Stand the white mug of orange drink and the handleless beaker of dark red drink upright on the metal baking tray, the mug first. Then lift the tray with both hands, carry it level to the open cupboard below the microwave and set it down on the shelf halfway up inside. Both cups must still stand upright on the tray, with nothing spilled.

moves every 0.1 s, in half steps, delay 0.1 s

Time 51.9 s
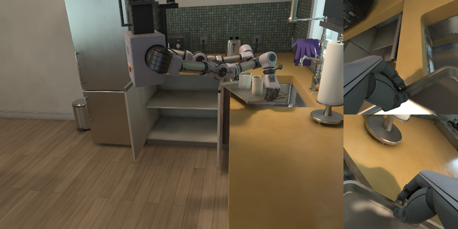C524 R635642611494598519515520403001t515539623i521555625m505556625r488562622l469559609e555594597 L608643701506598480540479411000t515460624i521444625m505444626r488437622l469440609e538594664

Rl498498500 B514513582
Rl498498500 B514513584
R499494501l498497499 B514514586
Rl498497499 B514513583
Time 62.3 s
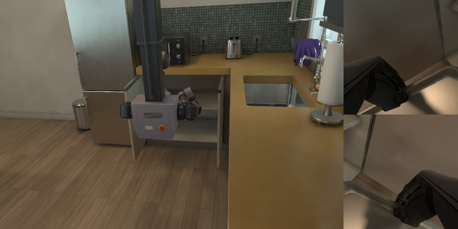C524 R541752814479598505593521470001t515539623i521555625m505555625r488561622l469559609e514705737 L448752831521598497597479494000t515460624i521444625m505444626r488438622l469440609e445704749

Ll498501500 B556499498
R502492510 Ll498501500 B559499498
Ll498501500 B564499498
Ll498501500 B568499498
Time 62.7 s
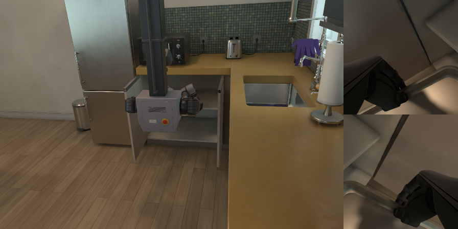C524 R547752838479598505593521469001t515539623i521555625m505555625r488561622l469559609e520705760 L454752856521598497597479494000t515460624i521444625m505444626r488438622l469440609e451704773

Ll498501500 B568499497
Ll498501500 B570499497
Rt506523490l499500500 Ll498501500 B568499498
Ll498501500 B567499498
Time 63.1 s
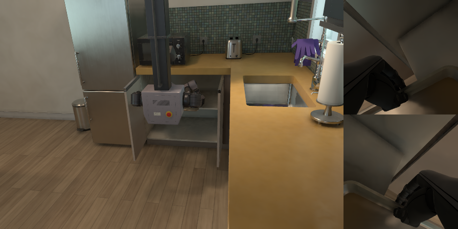C524 R555752868479598505593521469001t515539624i521555625m505555625r488561622l469559609e526705789 L462752887521598497597479493000t515460624i521444625m505444626r488438622l469440609e458704803

Ll498501500 B564499498
Ll498501500 B561499498
Ll498501500 B557499498
Ll498501500 B551499498
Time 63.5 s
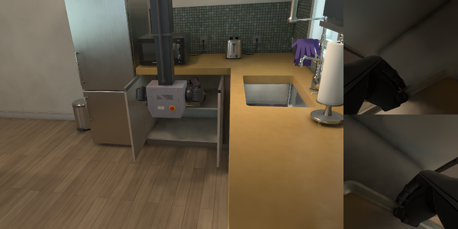C524 R561752895479598505592521468001t516539624i521555625m505555625r488561622l469559609e533705817 L469752914521598496597479492000t515460624i521444625m505444626r488438622l469440609e464704831

Ll498501500 B546499498
Ll498501500 B539499498
Ll498501500 B531499499
Ll498501500 B523500499
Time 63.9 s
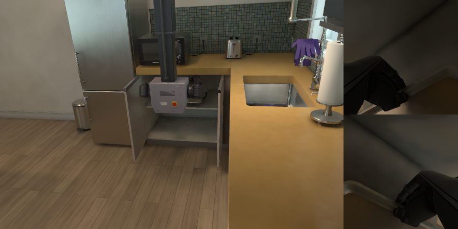C524 R567752913479598505592521468001t516539624i521555625m505555625r488561622l469559609e538705837 L474752933521598496597479492000t515460624i521444625m505444626r488438622l469441609e469704851

Ll498501500 B515500500
Ll498501500
Ll498501500
Ll498502500
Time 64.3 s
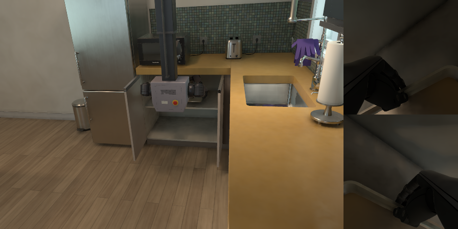C524 R568752919479598505592521468001t516539624i521555625m505555625r488561622l469559609e539705844 L475752938521598496597479492000t515460624i521444625m505444626r488438622l469441609e471704858

Ll498502500
Ll498502500
Rt504523490m500490494 Ll498502499
Ll498502499
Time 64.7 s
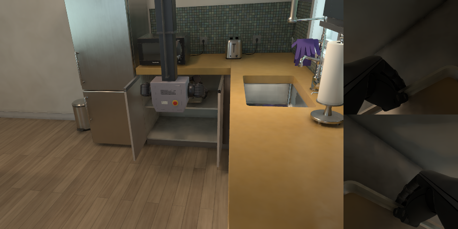C524 R568752918479598505592521467001t516539624i521555625m505555625r488561622l469559609e539705843 L475752937521598496597479492000t515460624i521444625m505444626r488438622l469441609e471704858

Li499517493l498502499
Ll497501500
Ll497500500
R502494504500500500500 L500494506500500500500l497500500
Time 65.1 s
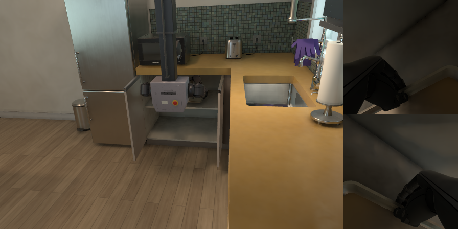C524 R568752917479598505592521467001t515539624i521555625m505555625r488561622l469559609e539705843 L475752937521598496597479492000t515460624i521444626m505444626r488438622l469440609e471704858

R502502504e500508500 L500502506l497501500e500508500
R500518503e500520500 L500518503r501508496l499499501e500522500
R501530501e499532501 L500530500e501532501
R501530501e500530503 L500528500l499500500e501532501
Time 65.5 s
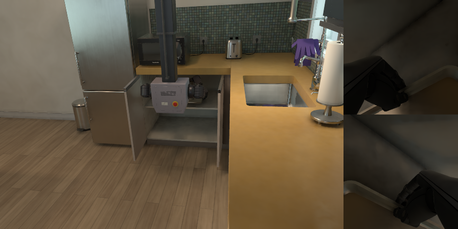C524 R568756918479598505592522468001t515539624i521555625m505555625r488561621l469559609e539708843 L475756938522598496597478491000t515460624i521444626m505444625r488438621l469440609e471707858

R500518503e499520501 L500516503r500507497l500502500e501520501
Le503502500
hold
hold
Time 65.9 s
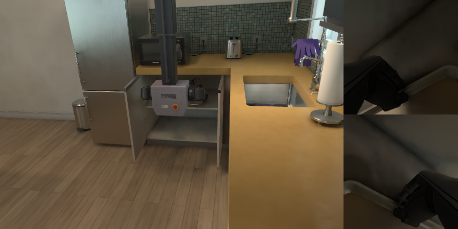C524 R568760918479598505592522468001t515539624i521555625m505555625r488561621l469559609e539714843 L475760938522598496597478491000t515460624i521444626m505444625r488438621l469440609e471713858

R501496501
L501496501l500502500
R501498501t503514495i499490496m500494497r500495498 L501500501t503485495i499511496m500507497r500504498l500501500
Rt500502499i500498499m500499499r500499500 Lt500497499i500502499m500501499r500501500l499500500
